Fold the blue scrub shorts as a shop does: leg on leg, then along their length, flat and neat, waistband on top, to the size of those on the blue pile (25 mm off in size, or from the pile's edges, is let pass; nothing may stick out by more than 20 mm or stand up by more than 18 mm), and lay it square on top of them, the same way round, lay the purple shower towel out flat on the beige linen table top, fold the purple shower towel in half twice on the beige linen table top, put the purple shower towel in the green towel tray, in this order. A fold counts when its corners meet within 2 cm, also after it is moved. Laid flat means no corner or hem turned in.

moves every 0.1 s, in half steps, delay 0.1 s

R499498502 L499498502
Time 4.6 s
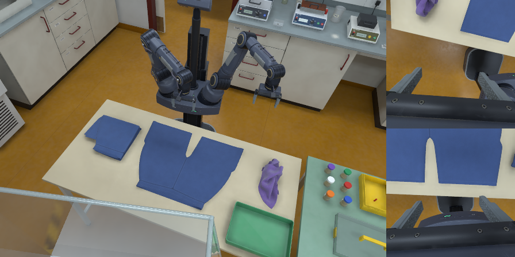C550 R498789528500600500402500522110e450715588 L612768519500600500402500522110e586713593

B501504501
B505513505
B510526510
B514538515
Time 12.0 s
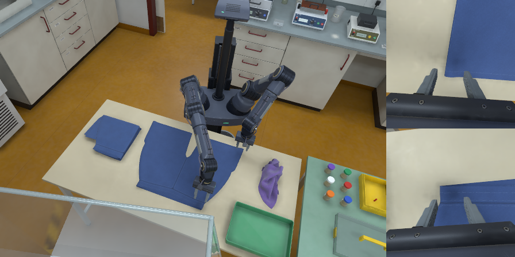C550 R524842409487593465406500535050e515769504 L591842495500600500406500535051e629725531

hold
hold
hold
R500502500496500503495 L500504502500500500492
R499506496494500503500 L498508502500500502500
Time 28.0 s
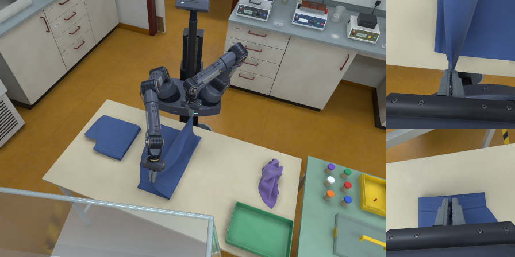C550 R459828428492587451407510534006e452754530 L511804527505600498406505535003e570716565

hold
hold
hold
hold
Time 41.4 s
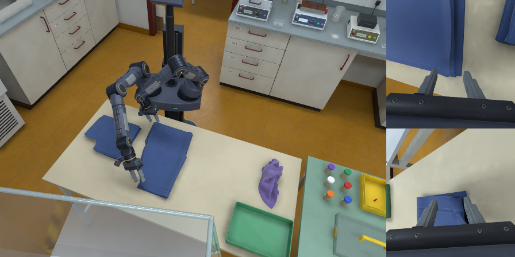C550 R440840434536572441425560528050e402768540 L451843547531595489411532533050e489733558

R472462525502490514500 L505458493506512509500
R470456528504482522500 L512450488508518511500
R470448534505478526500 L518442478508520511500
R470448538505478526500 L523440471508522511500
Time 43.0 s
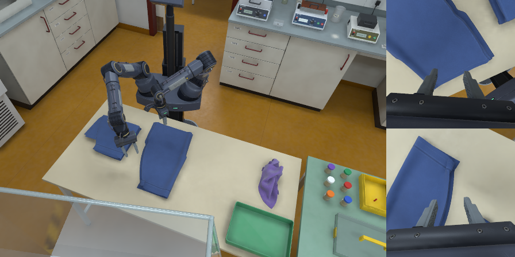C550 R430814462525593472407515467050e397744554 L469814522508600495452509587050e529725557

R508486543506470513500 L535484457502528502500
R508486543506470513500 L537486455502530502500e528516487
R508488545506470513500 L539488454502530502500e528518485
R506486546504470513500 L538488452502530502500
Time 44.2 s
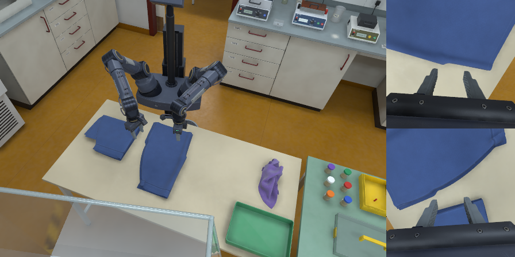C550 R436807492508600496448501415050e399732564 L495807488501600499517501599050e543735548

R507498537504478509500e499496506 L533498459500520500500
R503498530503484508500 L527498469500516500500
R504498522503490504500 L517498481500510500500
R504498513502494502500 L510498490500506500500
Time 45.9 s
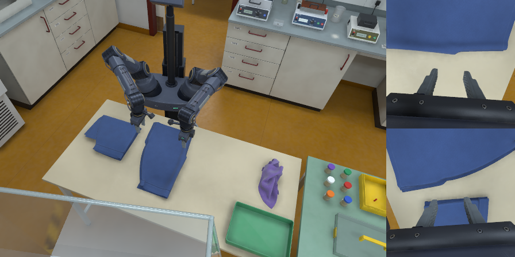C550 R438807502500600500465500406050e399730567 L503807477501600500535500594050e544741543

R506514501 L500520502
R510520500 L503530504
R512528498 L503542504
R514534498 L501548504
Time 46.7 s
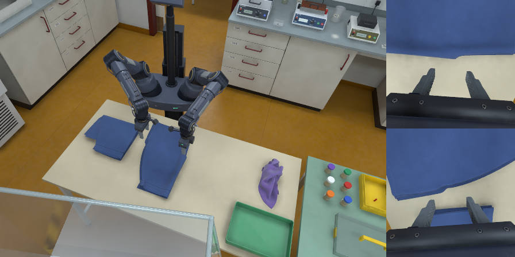C550 R442819500500600500465500406060e401733562 L503823477501600500535499594060e546746541

R516544497 L499548504
R516544497 L499544504498500502500
R516544497 L499542504
R518544497 L499540504
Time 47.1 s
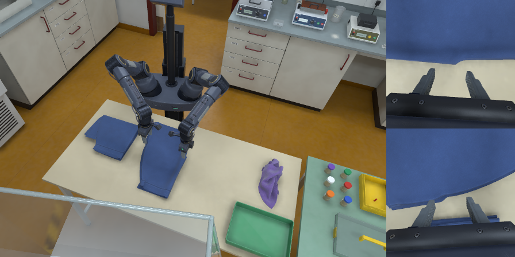C550 R446829499500600500465500406060e404737557 L503834478500600500535500594060e547750538

R516546497 L496538503
R513546496 L492536503
R510542498 L489532506
R506532499 L487526506
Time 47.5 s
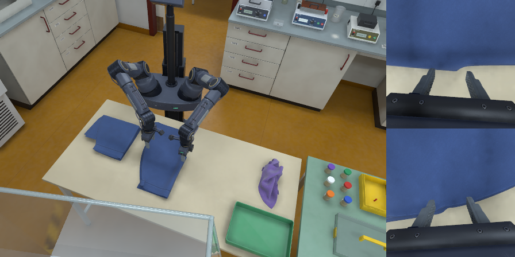C550 R450839498500600500465500406060e407742552 L503843478500600500535500594060e547754536

R502524502 L489520506
R500518502 L489516506
R498512502 L491510506
R498506500 L494504503
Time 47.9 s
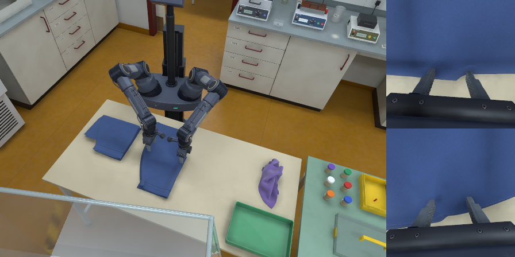C550 R451846498500600500465500406060e409745549 L500848479500600500535500594060e545756534

hold
hold
hold
L498500502
L498502502
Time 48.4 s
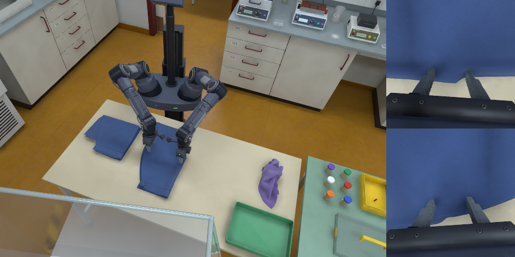C550 R450847497500600500465500406060e409746549 L500849479500600500535500594060e545756534

L500504502
L500506502
L500506502
L498506502
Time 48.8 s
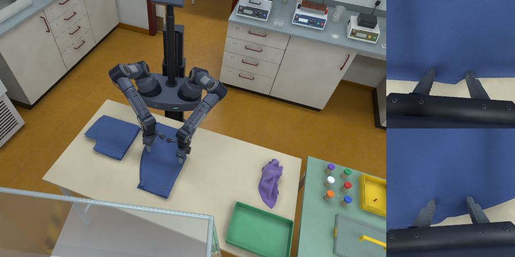C550 R450846497500600500465500406060e409746549 L499850479500600500535500594060e545756534

hold
L498504502
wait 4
L501506504
hold
hold
R500500502
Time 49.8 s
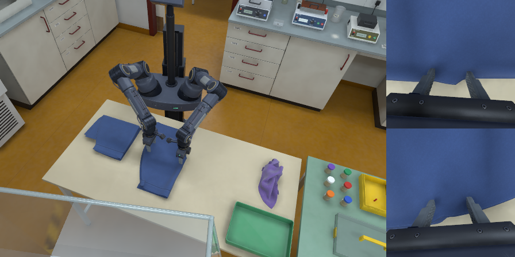C550 R450846497500600500465500406060e409746549 L499851479500600499535501594060e545757534

R500504502
R498508502
R498510502500498500500 L500504502
R499510504
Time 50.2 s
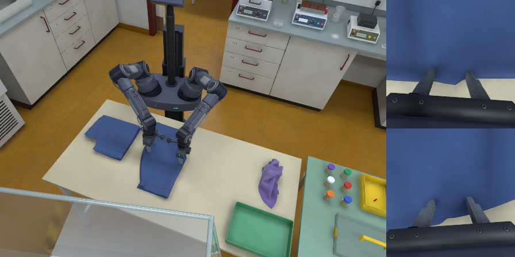C550 R450848498500600500465500406060e409746549 L499851479499600499535501594060e545757534

R499510504500500500500
R498510502
R498506502
R496502503500500500497
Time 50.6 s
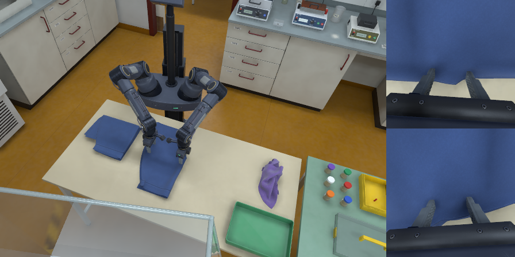C550 R450850498500600500466500406060e409747548 L499851479499600499535501594060e545757534

R492502503500500500509
R491502504
R489500506
R489500506
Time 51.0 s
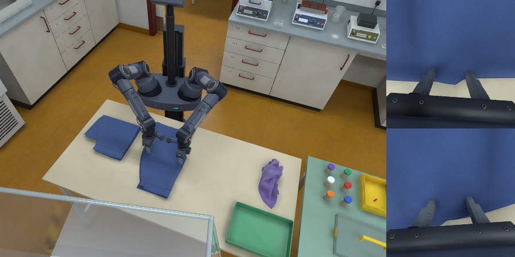C550 R449851498500600500466500406058e408747548 L499851479499600499535501594060e545757534

R489500506
R491500506
R491500504
R489500504
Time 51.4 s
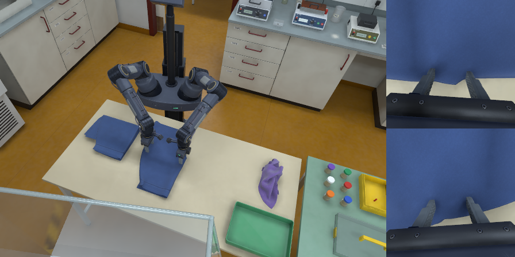C550 R447851499500600500466500406059e407746549 L499851479499600499535501594060e545757534

R489502506
R491500506
R491500504
R492500503
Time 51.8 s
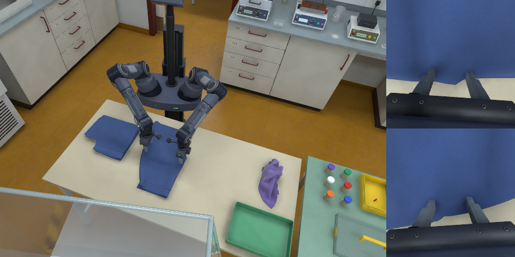C550 R445851500500600500466500406059e405746550 L499851479499600499535501594060e545757534

R496500503
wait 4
R498502502
R498504502 L501506504
R498504502
R498504502
R498506502
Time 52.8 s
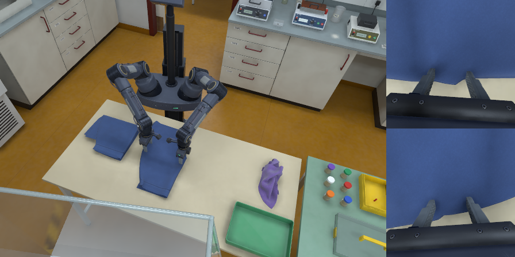C550 R445851500500600500466500406059e405746550 L499851479499600499535501594060e545757534

hold
hold
R498504502500500500492 L500506502502500500492
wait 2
R498506502 L501504504
hold
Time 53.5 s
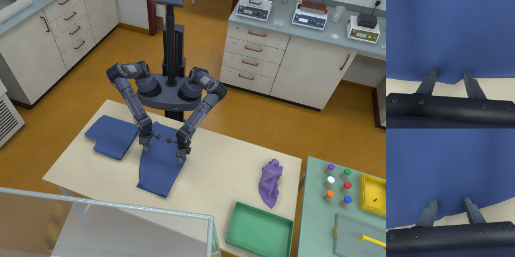C550 R445851500500600500466500406052e405746550 L499851479499600499535501594052e545757533

R498504502 L501506504
R498504502500500502492 L501506504502500498493
hold
L501506506502500500500
hold
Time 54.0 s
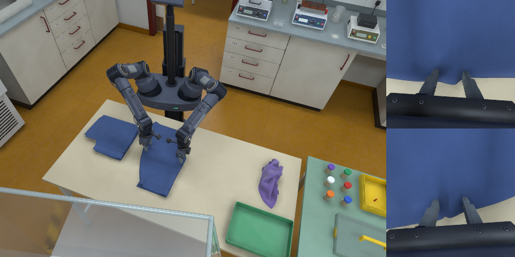C550 R444851500500600500466500406044e405746550 L499851479500600499535501594045e544757533

R500506502500500500493 L501506504502500500492
hold
hold
R498504502
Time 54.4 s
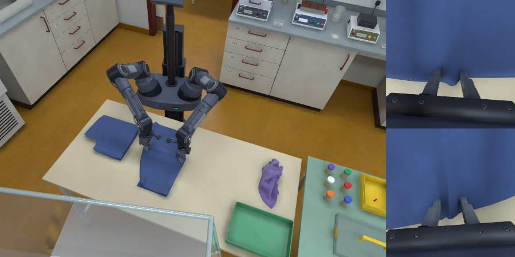C550 R444851500500600500466500406038e405746550 L499851479500600499535501594038e544757533

R498504502500500500492 L501508506502500500492
L501506506
R500506502
hold
R500504502500500500492 L503506504502500500492
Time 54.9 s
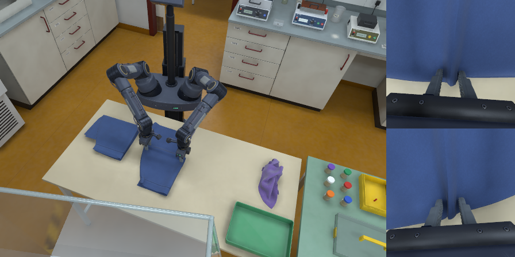C550 R444851500500600500466500406031e405746550 L499851479500600499535501594030e544757533

hold
L501508504
hold
R500506502500500500491 L503506504502500500492
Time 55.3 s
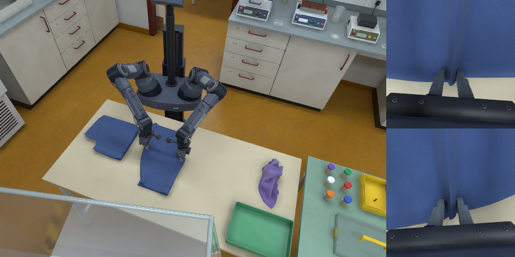C550 R444851500500600500466500406024e405746550 L499851479499600499535501594023e544757533

hold
hold
hold
R499504504502500500492 L503506506502500498492
R499504504502500500492 L501506506502500498492
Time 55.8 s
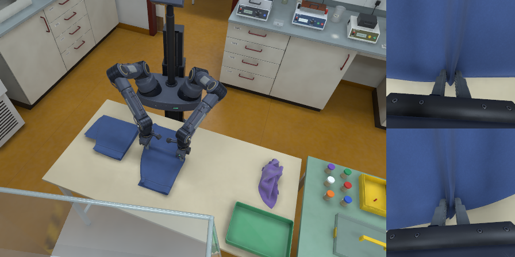C550 R445851500500600499466499406016e405746550 L499851479499600499535501594017e545757533

R498506502500500500495 L501506504502500500495
R500506502500500500495 L503506504502500500495
R498506502500500500495
R498504502
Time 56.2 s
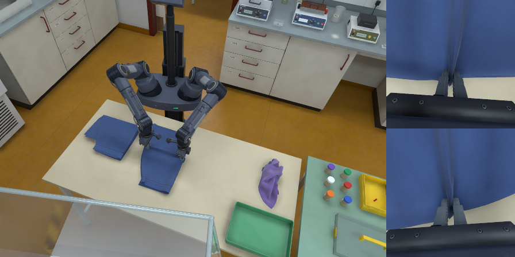C550 R445851500500600500466500406009e405746550 L499851479500600500535500594008e544757533

L501508504
hold
R498506502 L501506504
R500506502
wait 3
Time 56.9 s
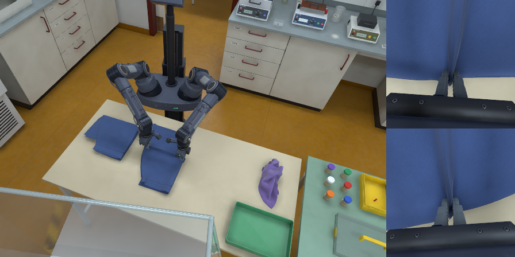C550 R445851500500600500466500406008e405746550 L499851479500600500535500594008e544757533

hold
R498500502 L501502504
R498494502 L501496504
R500482502 L501482504
R501468504 L501470504
R501462504 L500462502
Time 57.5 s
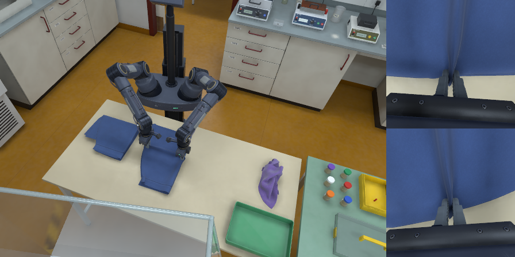C550 R445848500500600500466500406008e405745551 L499848479500600500535500594008e544756534

R500458502 L500458502
R500458500 L500456500
R498458502 L500458502
R498458502 L498458502
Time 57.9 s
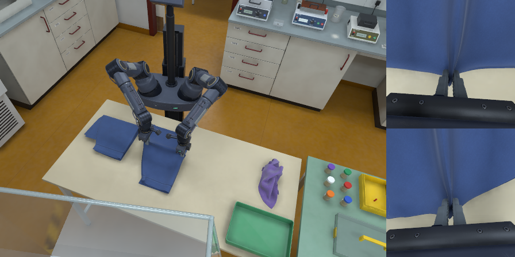C550 R445839500500600500466500406008e404741554 L499839479500600500535500594008e545752536

R500458502 L498458502
R500460502 L500460500
R500464502 L500466502
R500476502502500502500 L500474502
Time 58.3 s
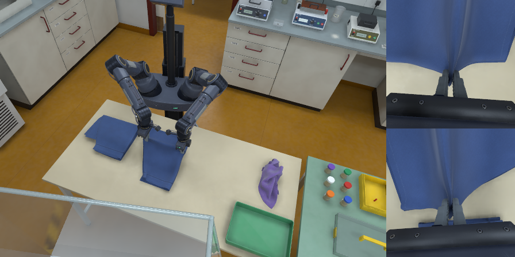C550 R445830500500600500466500406008e404737557 L499831479500600500535500594008e544748539

R500484500 L500484502
L500492502
hold
hold
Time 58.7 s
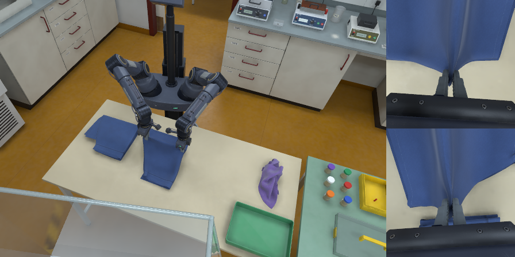C550 R445828500500600501466501406008e404736558 L499828479500600500535500594008e544747539

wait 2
R498496502 L500496502
R498492502498500500500 L500492502
R498486502 L498486502
R501480504 L498480502498500500500
R500474502498502500500 L500474500
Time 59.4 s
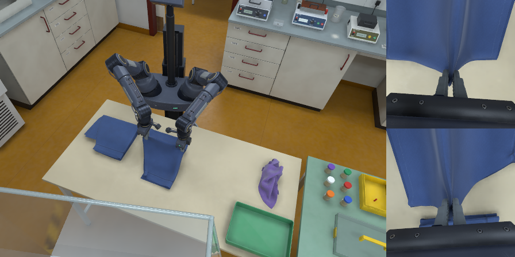C550 R445826500499600500465500406008e404735559 L499827479500600500535500594008e544746540

R498470502 L500468502498500502500
R498464502498500500500 L500462502496498503500
R500458502496500501500 L500458502496498501500
R500452502496500501500 L498452502496500501500
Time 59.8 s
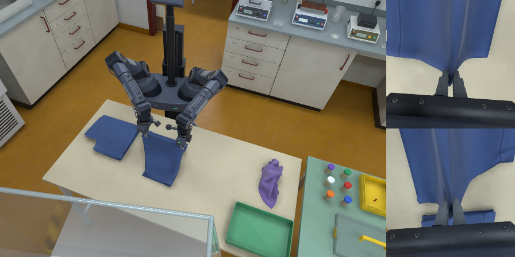C550 R445820500499600499465499406008e404733561 L499820479499600498535502594008e545743542

R500448500496500501500 L500448500496500501500
R498448502496500503500 L500448500496500501500e501492508
R498450502494500503500 L498448500496500501500
R498450500494500501500 L500450500496500501500
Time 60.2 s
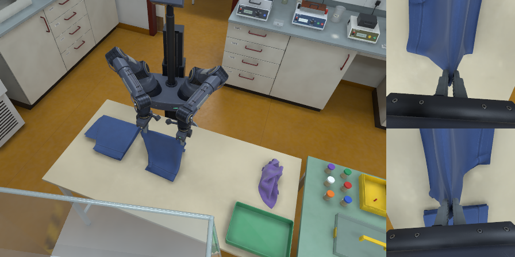C550 R445809500498600496465495407008e404729566 L499809479498600495535505594008e545740545

R498450500494500501500 L498450500494500503500
R498450498492500503500 L498448498491500504500
R495448497489500504500 L497448494489500504500
R493450495489500504500 L495448493489500504500
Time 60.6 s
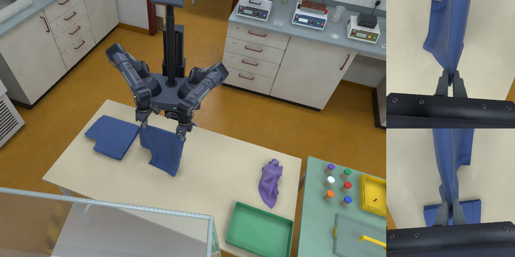C550 R444798499497600491465490407008e404726570 L499798479496600491534510593008e545736549

R491450494489500504500 L492450491489500504500
R490454490489500504500 L490454490489500504500
R490458488489500504500 L490460490489500504500
R487466486489498506500 L490466488489498504500
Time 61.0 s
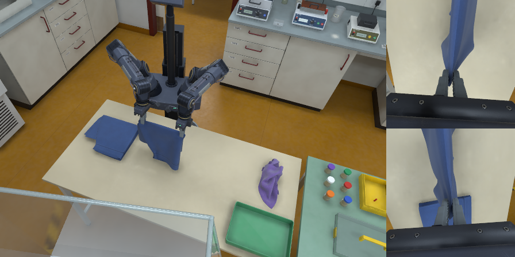C550 R443788497494598482465481408008e404723574 L497788476493598483534519592008e545733552

R487474484489496504500 L487472486488494502500
R482480477489492504500 L485478482488492502500
R474480470486490502500 L480480481488490502500
R471482463486488502500 L476484478486488502500
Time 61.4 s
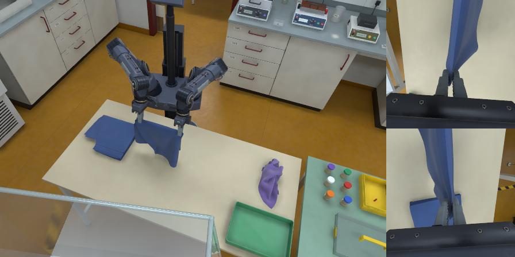C550 R440782493491596474469472409008e404722576 L494782473492596474530527591008e543732552

R466484455487488504500 L471484477486488502500
R460486448489488504500 L466484472487488504500
R458488445488488502500 L464488470489488504500
R458490445488488502500 L464490470488488502500
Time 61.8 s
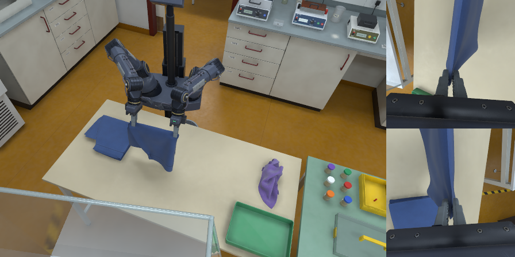C550 R432779483492593464478464409007e402724574 L488779467492593464521536591008e539732551

R460492446488490502500 L467492473488490502500
R463492452490492502500 L471492477490490502500
R468494459490492502500 L474494480492492501500
R476496468492494503500 L481496485494494501500
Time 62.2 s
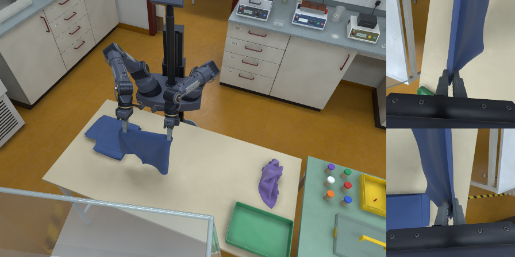C550 R423777471494590457486457411007e400727570 L480777460494590457513543589008e531733548

R481496475494496503500 L484496489494496501500
R487498484 L490496492
R490498492498498500500 L495498497498498500500
hold
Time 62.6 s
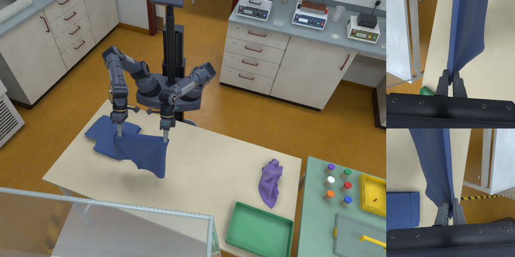C550 R418777464494588454489453412007e399730567 L476777457495589454510546588008e528735546

hold
hold
B499497497
B495487487
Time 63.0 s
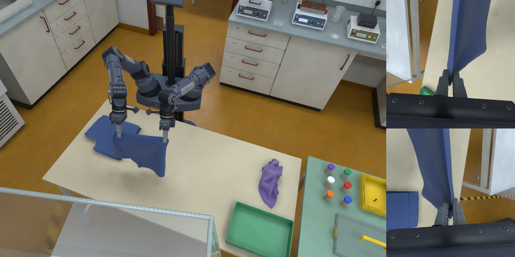C550 R418777464495588453490453412007e399730567 L476777457495588454510547588008e527735546

B490473473
B485460459
B481453451
L499498502 B479449448
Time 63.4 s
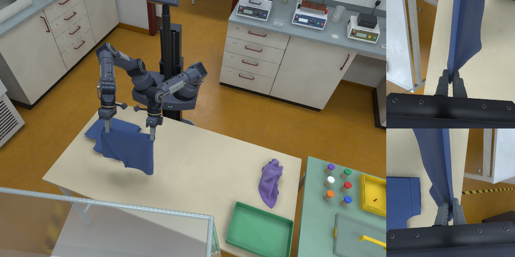C550 R396777474491588454483453413007e385730578 L454777462491588454516547587008e511735547

B481454452
B485461459
B489471469
B494485485
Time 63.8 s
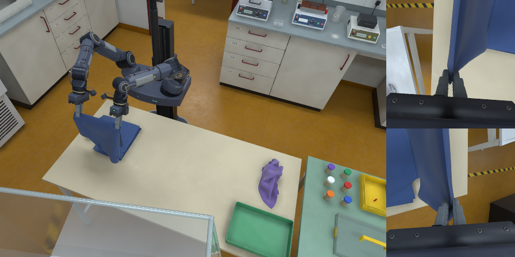C550 R354777498485588455471453417007e359730603 L410777479485588456529547584008e479735554

hold
L512498497
hold
hold
